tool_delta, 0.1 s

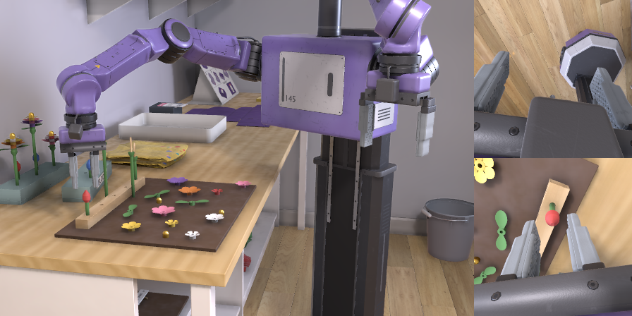R -335 375 1215, 0 100 0, -95 0 -31, 33. L 269 230 964, 0 100 0, -74 0 67, 94. Base. Camera 484, 0 26 97, 100 0 0

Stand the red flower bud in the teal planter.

R500500520 L500500500 B500500500
